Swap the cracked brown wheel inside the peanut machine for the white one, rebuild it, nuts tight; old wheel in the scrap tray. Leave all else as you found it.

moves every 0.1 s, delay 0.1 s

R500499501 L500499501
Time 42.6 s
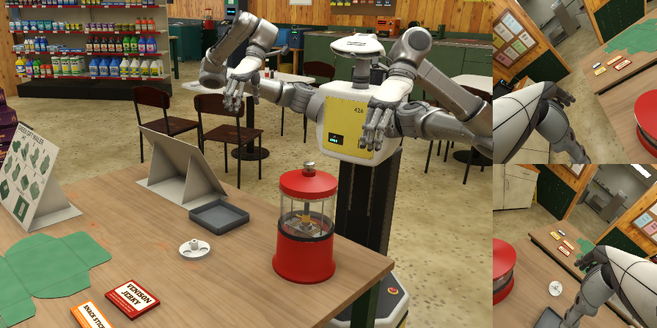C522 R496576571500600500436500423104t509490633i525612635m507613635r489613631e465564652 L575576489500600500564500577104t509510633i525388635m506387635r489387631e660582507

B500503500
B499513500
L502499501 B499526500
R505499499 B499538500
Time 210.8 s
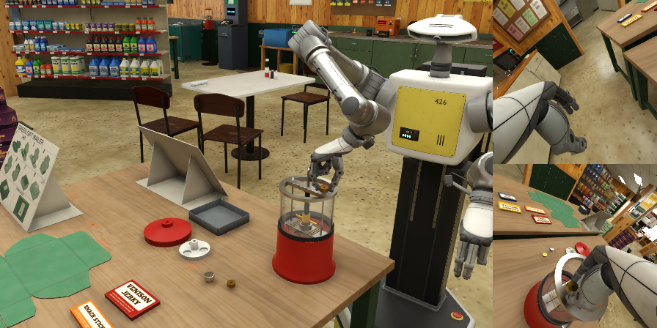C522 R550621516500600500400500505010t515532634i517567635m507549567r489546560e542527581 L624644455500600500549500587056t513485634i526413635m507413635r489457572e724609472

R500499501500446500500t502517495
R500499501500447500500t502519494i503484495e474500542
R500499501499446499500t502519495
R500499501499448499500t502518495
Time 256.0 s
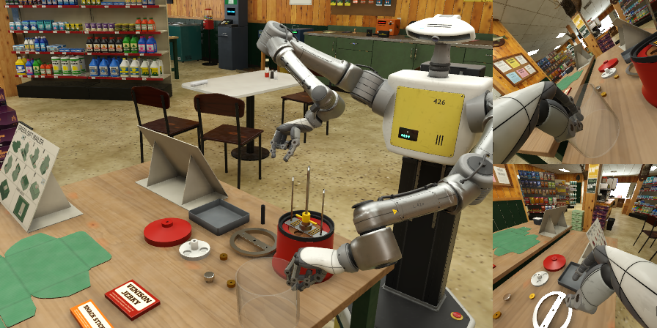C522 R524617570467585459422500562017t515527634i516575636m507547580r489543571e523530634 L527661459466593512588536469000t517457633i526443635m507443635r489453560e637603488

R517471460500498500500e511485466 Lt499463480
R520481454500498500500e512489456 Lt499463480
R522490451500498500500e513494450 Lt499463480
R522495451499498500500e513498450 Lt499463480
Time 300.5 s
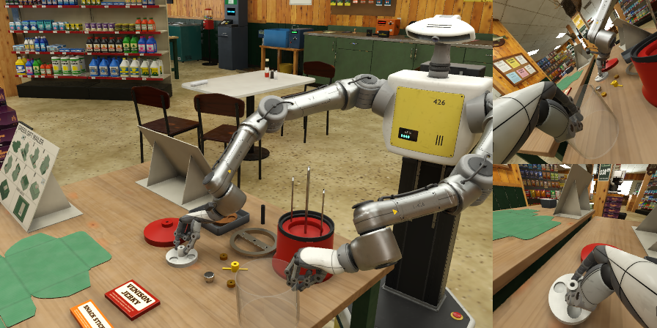C522 R444685536466585460423500564011t515531635i517569636m507547580r489544571e518590599 L527661459466593512588536469000t517457633i526442635m507444635r489453560e638603488

Rt501507498i501492498m500500499r500500499 Lt497462479
Rt501515495i502486495m500500496r500500497 Lt497462479
R502497500t502522493i503481493 Lt497462479
R502490501t502521493m500500497r500500497 Lt497462479
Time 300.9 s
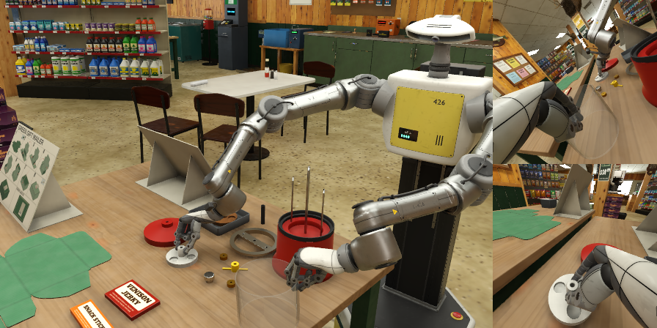C522 R444685536466585460423500563009t516532634i517567635m507548577r489544569e518590599 L527661458466593512588536469000t517457633i526442635m507444635r489453560e638603488

R502481501t502521493i503481493m500500497r500500497 Lt497462479
R505468501t502521494m500500497r500500497 Lt497462479
R510458500t502520494m500500497r500500497e496468505 Lt497462479
R521452499t502521494m500500497r500501497e496462507 Lt497462479
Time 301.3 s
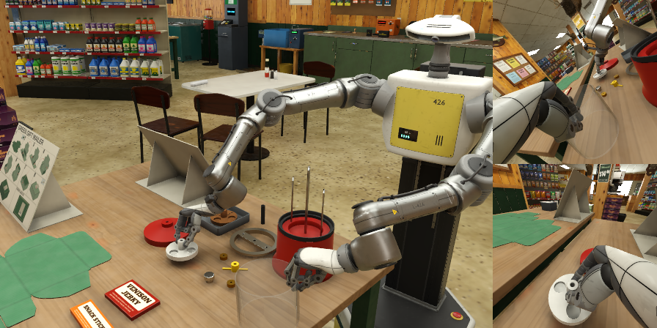C522 R445674536466585459423500564009t516532634i517567635m507548574r489544565e516581602 L527661458466593512588536469000t517457633i526442635m507444635r489453560e638603488

R530453498t501521493m500500497r500501497 Lt497462479
R535454497t501521493m500500497r500501497 Lt497462479
R536455497t501520493m500500497 Lt497462479
R536455497t501520493m500500497r500501498 Lt497462479
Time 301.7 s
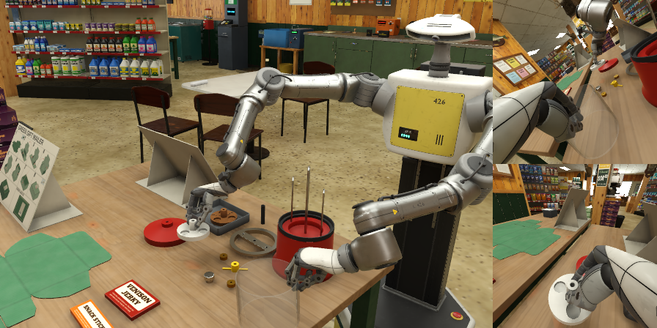C522 R458655535466585459423499563009t516533634i516567635m507548570r489545562e515564607 L527661458466593512588536469000t517457633i526442635m507444635r489453560e638602488

R537455498500501499500t501520494m500501498 Lt497462479
R537455497t501520494r500501499 Lt497462479
R536454497t501520494 Lt497462479
R536454497t501521493 Lt497462479
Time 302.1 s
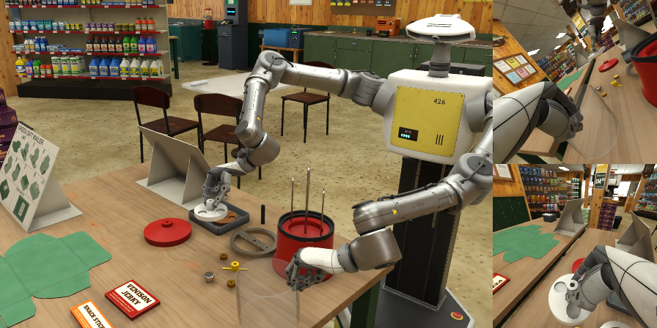C522 R472638534466585459423500564009t516532634i517567635m507549568r489546560e517551612 L527661459466593512588536469000t517457633i526442635m507444635r489453560e637602488

R536454497t501521493 Lt497462479
R537455497t501521493e510474498 Lt497462479
R537455497501501500500t501521493 Lt497462479
R537455497t501521493 Lt497462479
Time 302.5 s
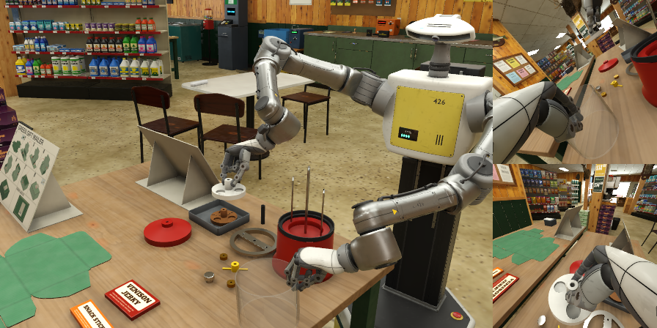C522 R486620533466585459423500564009t516532634i517567635m507549568r489546560e521540613 L527661459466593512588536469000t517457633i526442635m507444635r489453560e638603488

R537455497t501521493 Lt497462479
R539458497t501520493 Lt497462479
R543462497t501520494 Lt497462479
R549471496t501520494 Lt497462479
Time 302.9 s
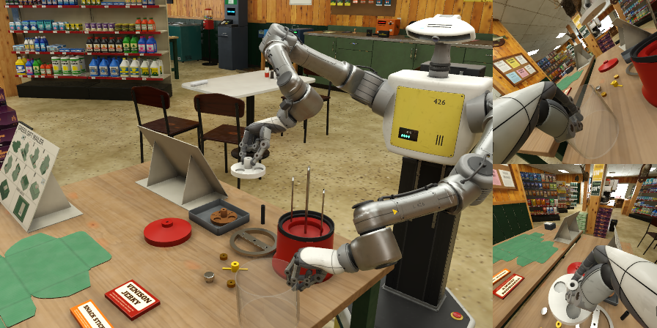C522 R502603532466585460424500564009t516533634i517567635m507549568r489546560e525531613 L527661459466593512588536469000t517457633i526442635m507444635r489453560e638603488

R554481495500501500500t501520494 Lt497462479
R557490494t501521493e516488473 Lt497462479
R557496495t501521493 Lt497462479
R555498495t501521493 Lt497462479
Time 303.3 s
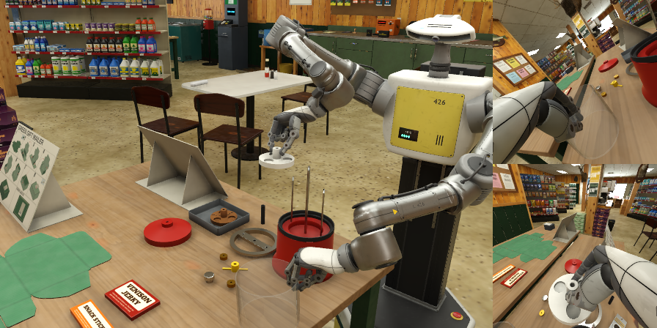C522 R523598529465584460424500565009t516532634i517567635m507549568r489546560e531525605 L528661459466593512588536469000t517457633i526442635m507444635r489453560e638603488

R552499496t501521493 Lt497462479
R541499497t501521493 Lt497462479
R529500498501501499500t501521493 Lt496462479
R515500500t501520494 Lt496462479
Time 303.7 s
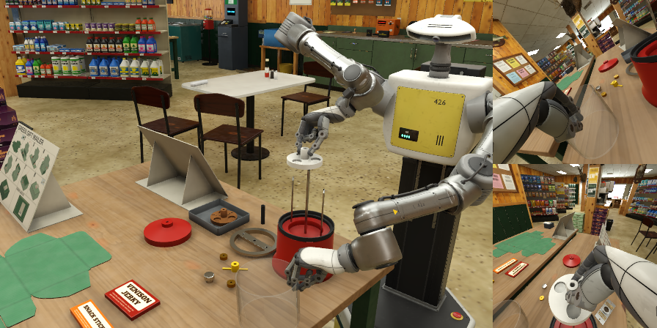C522 R540598528465585460424499566009t516532634i517567635m507549568r489546560e536523596 L528661458466593512588536469000t517457633i526442635m507444635r489453560e638603488

Rt501520494 Lt496462479
R502499501t501521493 Lt496462479
Rt501521493 Lt496462479
Rt501521493 Lt496462479
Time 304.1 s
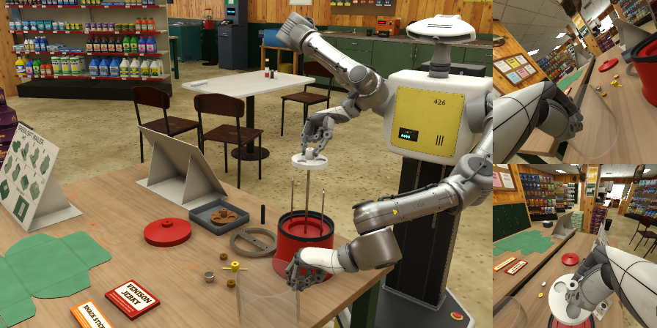C522 R541598528465585461425500566009t516532634i517567635m507549568r489546560e537523595 L527661459466593512588536469000t517457633i526442635m507444635r489453560e638603488

Rt501521493 Lt496462479
Rt501520494 Lt496462479m498523483
Rt501520494 Lt496462479
Rt501521493 Lt496462479
Rt501521493 Lt496462479
Rt500521493 Lt496462479
R501499501t500521493 Lt496462479
Rt500521494 Lt496462479
Rt500521494 Lt496462479
Rt500521493 Lt496462479
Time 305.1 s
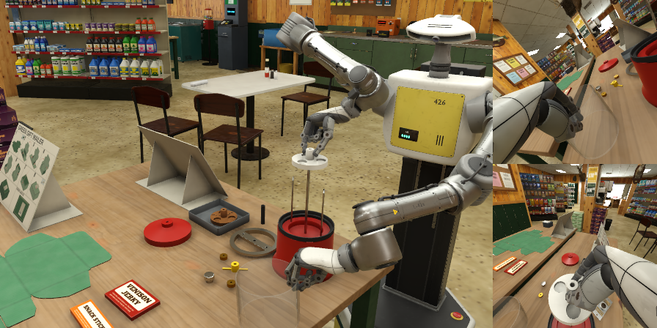C522 R541598528465585461425500566009t516532634i517567635m507549568r489546560e537523595 L528661458466593512588536469000t517457633i526442635m506444635r489453560e638603488

Rt500521493 Lt496462479
R501500502t500521493 Lt496462479
R501501502t500520493 Lt496462479
R501503501t500520493 Lt496462479
R501504501t500520493 Lt496462479
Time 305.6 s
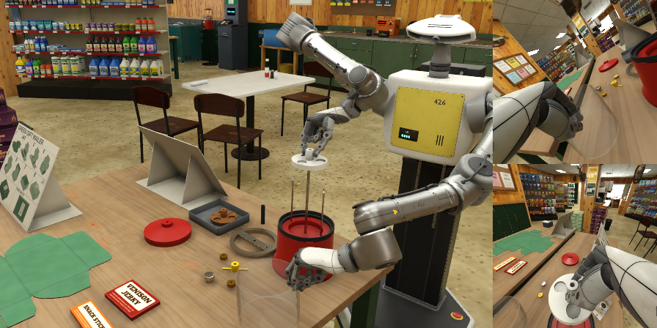C522 R541599528465585461425500566009t516533634i517567635m507549568r489546560e536524594 L528661458466593512588536469000t517457633i526442635m506444635r489453560e638603488

R501504501t500520493 Lt496462479
R502503501t500520494 Lt496462479
R502503501t500520494 Lt496462479m498523484
R502503501t500520494 Lt496462479
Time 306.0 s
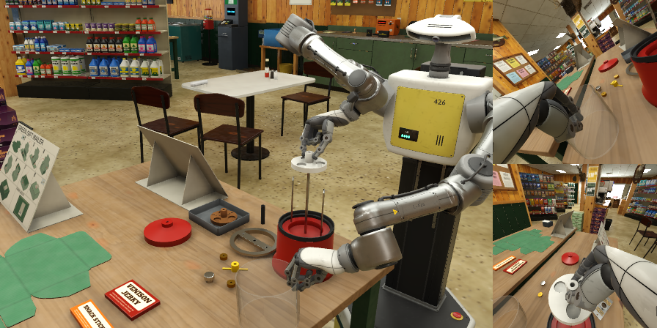C522 R541601528465585461425500566009t516532634i517567635m507549568r489546560e536525594 L528661458466593512588536469000t517457633i526442635m506444635r489453560e638603488

R501503501t500521493 Lt496462479
Rt500521493 Lt496462479
Rt500521493 Lt496462479
Rt500521493 Lt496462479
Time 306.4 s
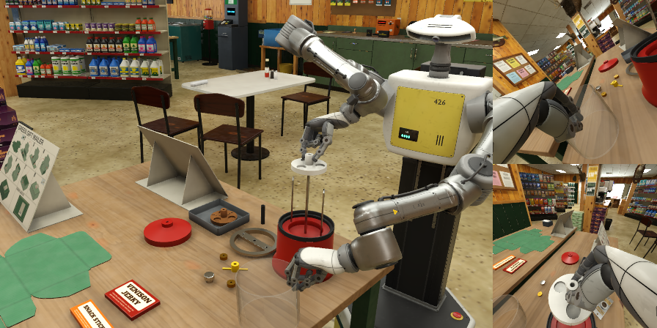C522 R541602528465585461425500566009t516532634i517567635m507549568r489546560e536526593 L528661458466593512588536469000t517457633i526442635m507444635r489453560e638603488

Rt500520493 Lt496462479
R502503501t500520493 Lt496462479
R502513501t500520494 Lt496462479
R501526501t500520494 Lt496462479
R500537500t500520494e497520483 Lt496462479
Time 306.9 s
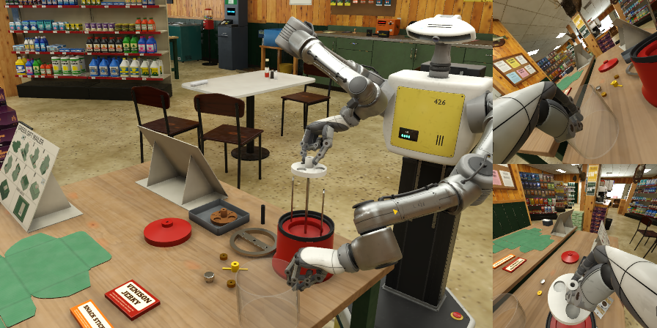C522 R541608528465585461425500566009t516532634i517567635m507549568r489546560e535529591 L528661458466593512588536469000t517457633i526442635m507444635r489453560e638603488

R501544501t500521493e498524480 Lt496462479
R502546501t500521493 Lt496462479
R502547502t500521493 Lt496462479
R501547501t500521493 Lt496462479
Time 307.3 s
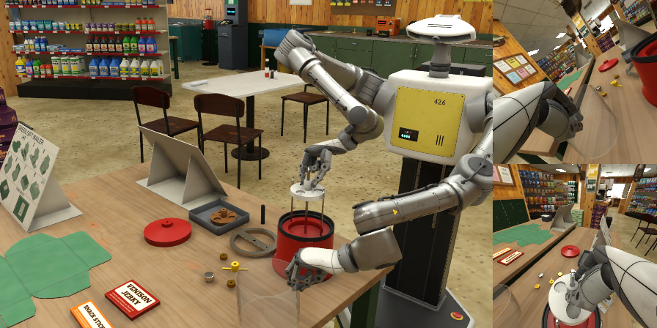C522 R541625528465585461425499566009t516532634i517567635m507549568r489546560e535536585 L528661458466593512588536469000t517457633i526442635m507444635r489453560e638603488

R501545501t500521493 Lt496462479
R501540501t500521493 Lt496462479
R502534502500499500500t500521493 Lt496462479
R502528502t500521493 Lt496462479
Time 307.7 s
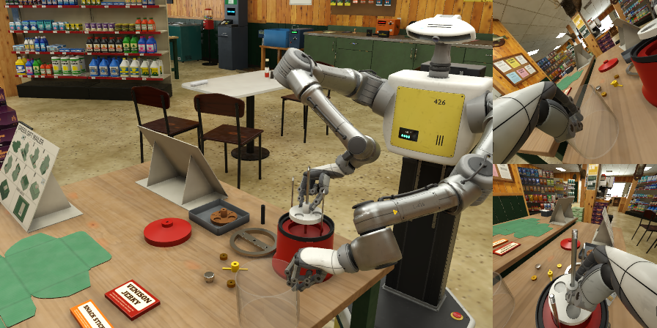C522 R541645528465585461425499566009t516532634i517567635m507549568r489546560e534551577 L527661458466593512588536469000t517457633i526442635m507444635r489453560e638603488

R501523501t500521493 Lt496462479
R501520501t500521493 Lt496462479
R501517501t499521493 Lt496462479
R501513501t499521493 Lt496462479
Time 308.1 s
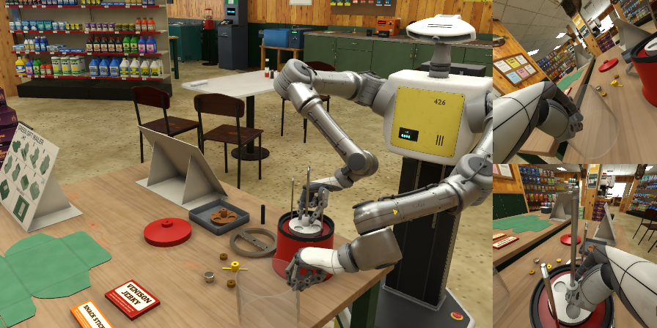C522 R541654528465585461424499565009t516532634i517567635m507549568r489546560e534558574 L528661458466593512588536469000t517457633i526442635m507444635r489453560e638603488

R501507501t499521493 Lt496462479
R501502501t499521493 Lt496462479
Rt499521493 Lt496462479
Rt499520494 Lt496462479
Rt499520494 Lt496462479
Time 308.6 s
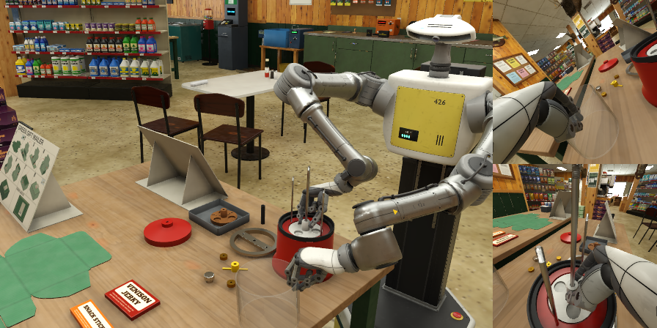C522 R541656528465585461424499565010t515532634i517567636m507549568r489546560e534560574 L528661458466593512588536469000t517457633i526442635m507444635r489453560e638603488

Rt499512497i502489497 Lt496462479
Rt500501500i500499500 Lt496462479
Rt500499500i500501500 Lt496462479
Lt496462479
Ri500500499 Lt496462479
Rt500499500i500501500 Lt496462479
Rt500496500i500504500 Lt496462479
Rt499492500i500509500m500498504r500498505 Lt496462479
Rt499494500i500507500m500499504r500499506 Lt496462479
Rt500497500m499498508r500499507 Lt496462479
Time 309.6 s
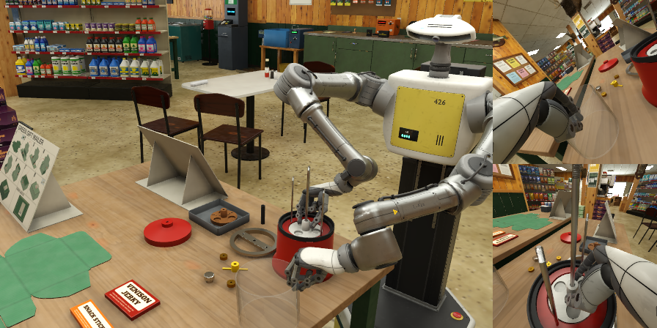C522 R541656528465585461424499565020t514525634i516575635m507548570r489545563e534560574 L528661458466593512588536469000t517457633i526442635m507444635r489453560e638603488

Rm499500507r500499506 Lt496462479
Rm499500507 Lt496462479
R501495501m500500502r500499503 Lt496462479
R501486501m500500502 Lt496462479
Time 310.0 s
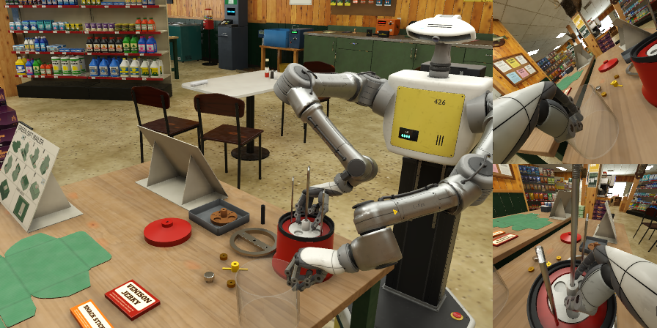C522 R541656528465585461424499565022t514524634i517578635m506547579r489543570e534559574 L528661458466593512588536469000t517457633i526442635m507444635r489453560e638603488

R501475501 Lt496462479
R501464501 Lt496462479
R501455501e501468512 Lt496462479
R501449500 Lt496462479
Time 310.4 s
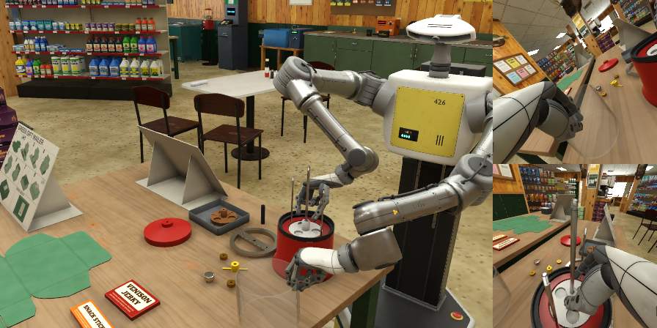C522 R541645528466585461424500565022t514524634i517578635m507547579r489543571e534549578 L528661458466593512588536469000t517457633i526442635m507444635r489453560e638603488

R501447500 Lt496462479
R501447501 Lt496462479
R500447500 Lt496462479
R500447501 Lt496462479
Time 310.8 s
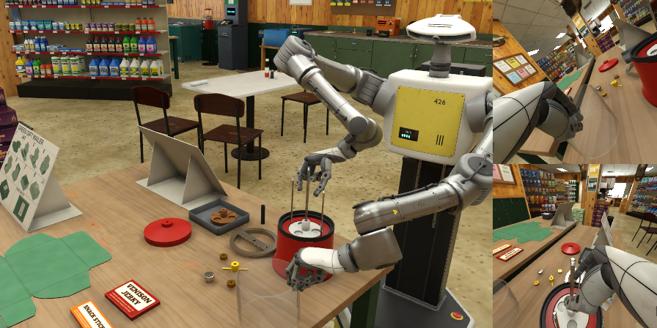C522 R541623528466585461424500565022t514524634i517578635m507547579r489543571e534535586 L528661458466593512588536469000t517457633i526442635m507444635r489453560e638602488

R501452500 Lt496462479
R501461501 Lt496462479
R501474506500501500500 Lt496462479
R501487517500503500500e501490511 Lt496462479
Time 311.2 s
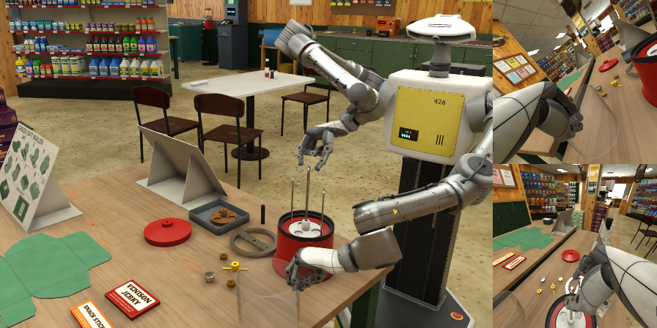C522 R541606528466585461424500565022t514524634i517578635m507547579r489543571e535526593 L528661459466593512588536469000t517457633i526442635m507444635r489453560e637602488

R502495531500504501500e504484514 Lt496462479
R502499544500505501500e501484521 Lt496462479
R503499552500506500500e494490527 Lt496462479
R503501556500507500500 Lt496462479
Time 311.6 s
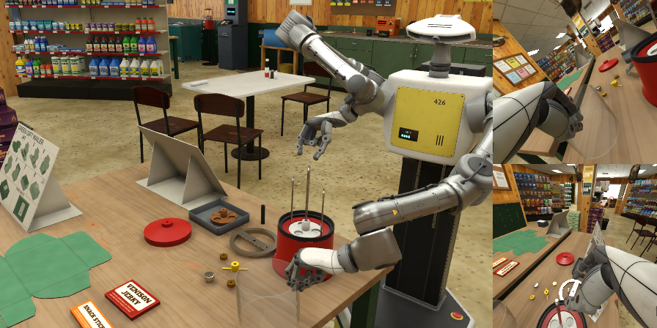C522 R541604542463585462428500569022t514524634i517578635m507547579r489543571e535520602 L528661458466593512588536469000t517457633i526442635m507444635r489453560e638603488

R502507554500508500500 Lt496462479
R501518549501509500500 Lt496462479
R502532540501509500500 Lt496462479
R502544528501508500500e489525483 Lt496462479
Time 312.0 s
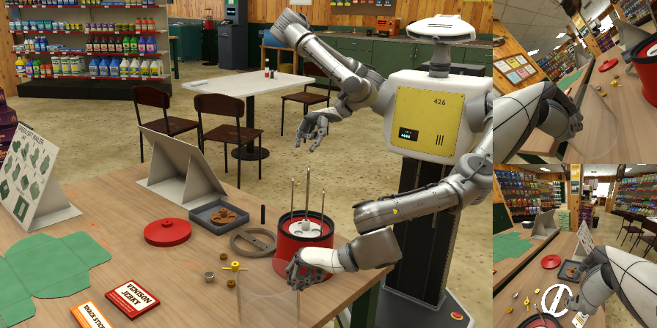C522 R542608563459585466436500577022t514524634i517578635m507547579r489543571e531524609 L528661459466593512588536469000t517457633i526442635m507444635r489453560e637603488

R502551519501507500500e491532472 Lt496462479
R502553515501507500500e491537470 Lt496462479
R503553514500507499500 Lt496462479
R503553513500507499500 Lt496462479
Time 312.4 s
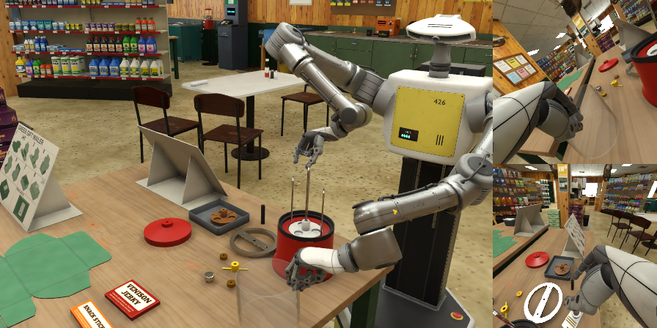C522 R542630571456585471444499583022t514524634i517578635m507547579r489543571e527538597 L528661458466593512588536469000t517457633i526442635m507444635r489453560e638603488

R502553513500507500500 Lt496462479
R502552513500507500500 Lt496462479
R502553512500506500500e495546483 Lt496462479
R502553512500506500500e498547485 Lt496462479
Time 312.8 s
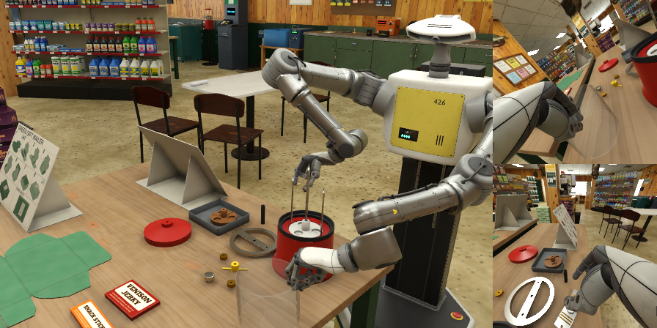C522 R542652576453585475453500588022t514524634i517578635m507547579r489543571e524558588 L528661458466593512588536469000t517457633i526442635m507444635r489453560e638603488

R502551511500505500500e498546490 Lt496462479
R502548509500504499500e500544493 Lt496462479
R502541506499503499500e498538498 Lt496462479
R502530504e498530502 Lt496462479
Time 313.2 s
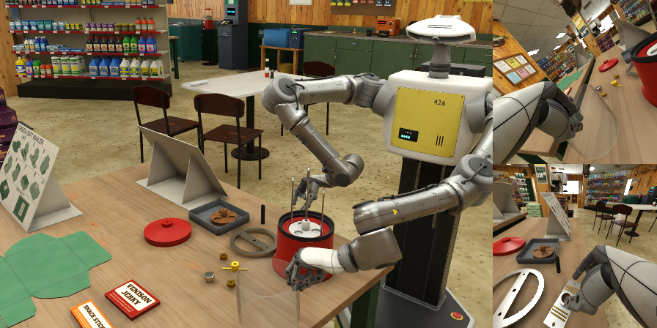C522 R542673580451585478459500591022t514524634i517578635m507547580r489543571e524576585 L527661458466593512588536469000t517457633i526442635m507444635r489453560e638602488

R501518502e498518503 Lt496462479
R501506501e499507502 Lt496462479
Lt496462479
Lt496462479
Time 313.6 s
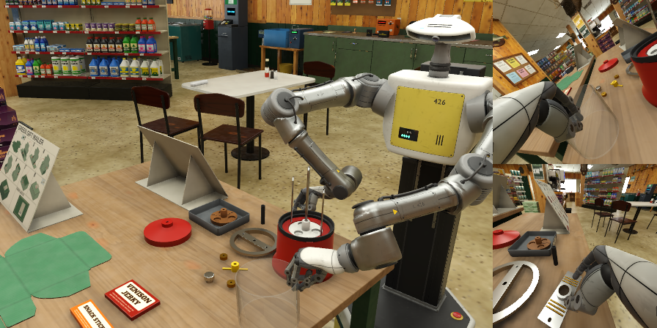C522 R542680581451585478460500592022t514524634i517578635m507547580r489543571e524581585 L528661458466593512588536469000t517457633i526442635m507444635r489453560e638603488

R501499500 Lt496462479
Lt496462479
Lt496462479
Lt496462479
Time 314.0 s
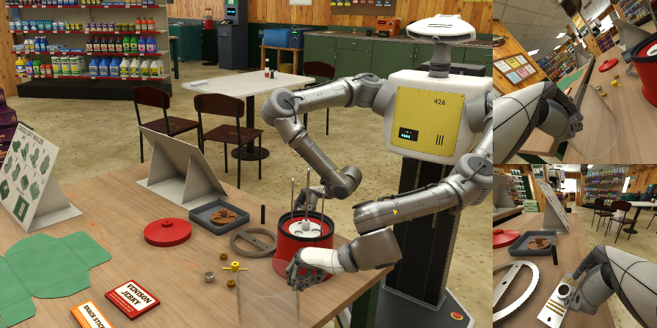C522 R542680581452585478460501591022t514524634i517578635m507547580r489543571e524581585 L528661459466593512588536469000t517457633i526442635m507444635r489453560e638603488

Lt496462479
R499502501500501500500t500497500i500503500 Lt496462479
R493509501501502500500t499496500i499504500 Lt496462479
R489515500501502500500 Lt496462479
R488518499i500502500 Lt496462479
R491516499500501500500 Lt496462479
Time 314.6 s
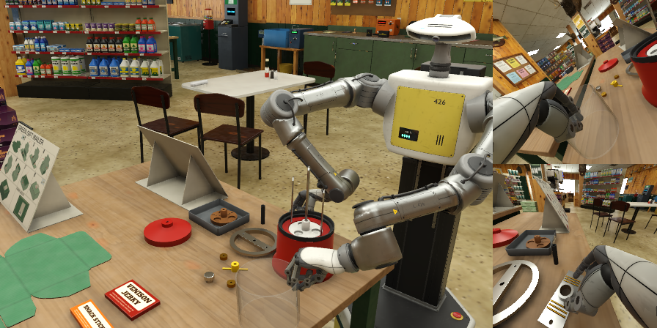C522 R539685581451585480462500592028t514520634i516581635m507547580r489543571e523584587 L528661458466593512588536469000t517457633i526442635m507444635r489453560e638603488

R493512498 Lt496462479
R496507498 Lt496462479
Lt496462479
Lt496462479
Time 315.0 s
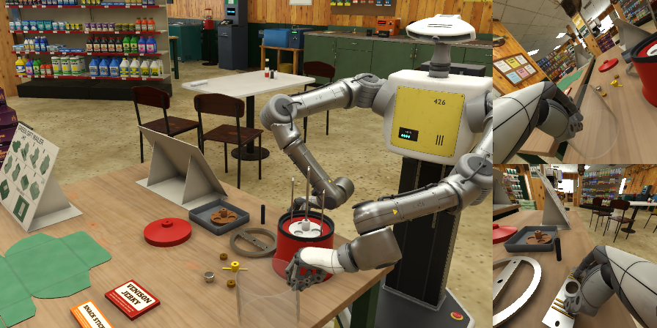C522 R536689580451585481462500593028t514520634i517582636m507547580r489543571e523586587 L528661458466593512588536469000t517457633i526442635m507444635r489453560e638603488

Lt496462479
Lt496462479
Rt501504500i500497500 Lt496462479
Rt501506500i500495500 Lt496462479
Ri500495500 Lt496462479
Rt501505500i500495500 Lt496462479
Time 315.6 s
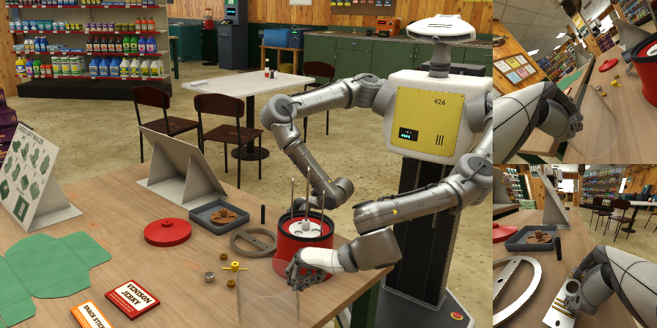C522 R536689580451585480462500593022t514524634i517578636m507547580r489543571e523586588 L528661459466593512588536469000t517457633i526442635m507444635r489453560e638603488

Rt500499500i500495500 Lt496462479
Ri500495500 Lt496462479
Rt500505499i500496499 Lt496462479
Rt501513497i501489497m500500498r500501498 Lt496462479
Rt502521495i502483495m500500496r500500497 Lt496462479
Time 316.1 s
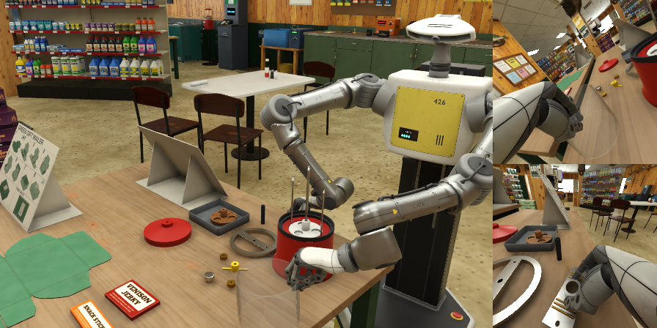C522 R536689580451585480462500593019t514525634i517574635m507547579r489543571e523586588 L528661459466593512588536469000t517457633i526442635m507444635r489453560e638603488

Rt502521495i503481495r500500497 Lt496462479
R501495501t501520495i502481494m500500497r500500497 Lt496462479
R501487501t501520495i502480494m500500497r500500497 Lt496462479
R501475500t502520495m500500497r500500497 Lt496462479
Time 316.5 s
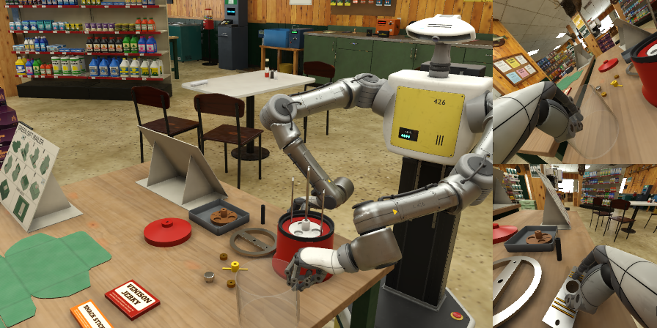C522 R536688580451585480462500593018t515526634i516574635m507547575r489544567e523585588 L527661458466593512588536469000t517457633i526442635m507444635r489453560e638603488

R502461499500499501500t502520495m500500497r500500497 Lt496462479
R502451497500497501500t501520495m500500497r500501497 Lt496462479
R501445496500496500500t501520495m500500497r500501497 Lt496462479
R501443494500495500500t501520495m500500497e500451510 Lt496462479
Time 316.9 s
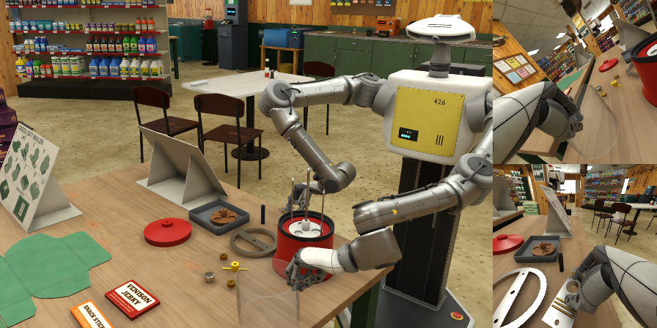C522 R536669579452585478459500591018t515526634i516574635m507547571r489544563e521570591 L528661458466593512588536469000t517457633i526442635m507444635r489453560e638603488

R502442494500494501500t501520495m500501498r500501498e503450510 Lt496462479
R502443494500494501500t501520495m500501498e504453514 Lt496462479
R502443494500494500500t501520495m500501499r500501499e505454519 Lt496462479
R501443493500494500500t501520495m500501499r499501499e506454522 Lt496462479
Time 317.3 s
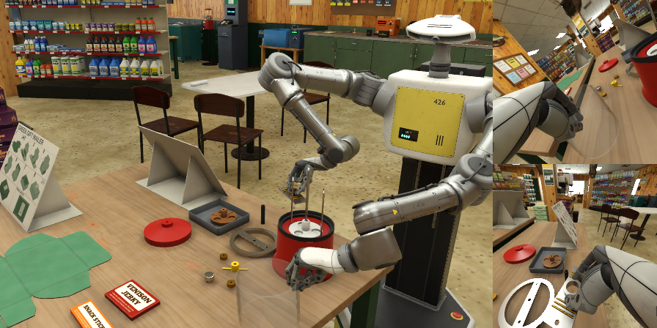C522 R536646576454585474451500587018t515526634i516574635m507548568r489545561e522549598 L528661458466593512588536469000t517457633i526442635m507444635r489453560e638603488

R501443493500494501500t501520495 Lt496462479
R501443494500494501500t501520495 Lt496462479
R502443494500494501500t501520495 Lt496462479
R502444491500493501500t500520495 Lt496462479
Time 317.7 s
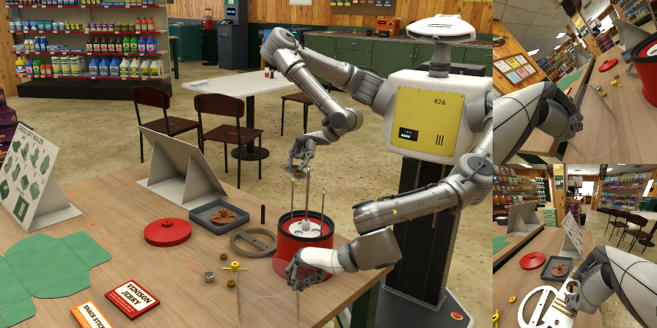C522 R537623573457585470443500582019t515526634i516574635m507549568r488546560e525532610 L528661459466593512588536469000t517457633i526442635m507444635r489453560e637602488

R502446486500493501500t500520495e512468525 Lt496462479
R503453477500493500500t500520495e514475513 Lt496462479
R505465464500493501500t500520495e513483493 Lt496462479
R506479452500493501500t500520495e513491475 Lt496462479
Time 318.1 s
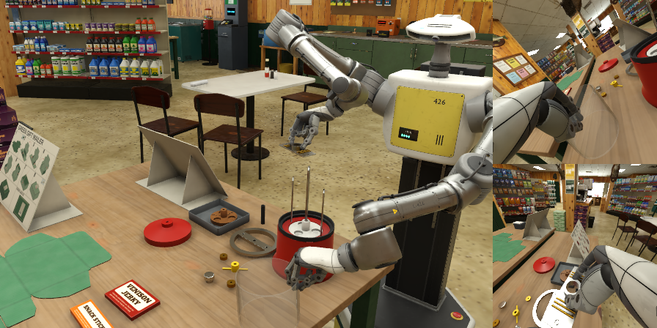C522 R537604564460585466435500576019t515526634i516574635m507549568r488546560e530521616 L528661459466593512588536469000t517457633i526442635m507444635r489453560e637603488

R507490446500493501500t500520495 Lt496462479
R508497444500493500500t500520495 Lt496462479
R508499445499493500500t500520495 Lt496462479
R507499451499494500500t500520495 Lt496462479
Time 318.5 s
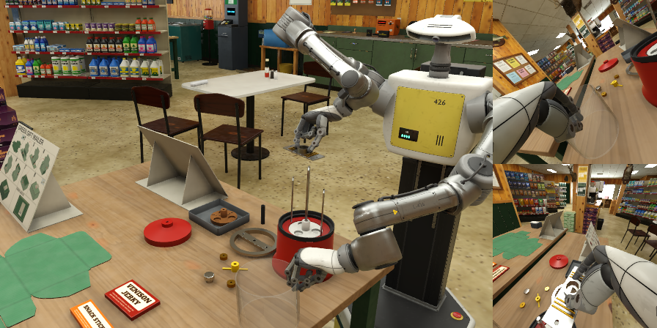C522 R540602541463586463428499570019t515526634i516574635m507549568r488546560e536520601 L527661458466593512588536469000t517457633i526442635m507444635r489453560e638603488

R505499460498495501500t500520495 Lt496462479
R504504472498496501500t500520495 Lt496462479
R502512487t499520495 Lt496462479
R501521498t499520495 Lt496462479
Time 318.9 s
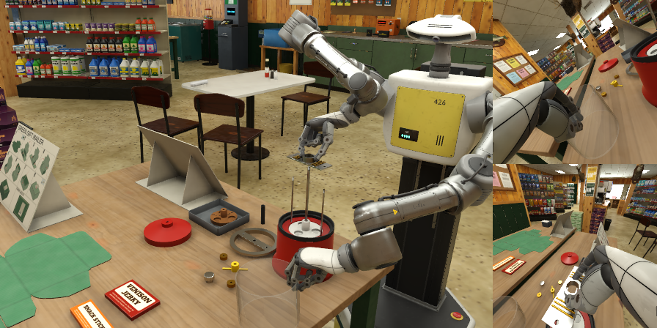C522 R541604528465585461425499566019t515526634i516574635m507549568r488546560e538523592 L528661458466593512588536469000t517457633i526442635m507444635r489453560e638603488

R501528502t499520495 Lt496462479
R501528501t499520494e498515486 Lt496462479
R501521501t499520494 Lt496462479
R502512501t499520495 Lt496462479
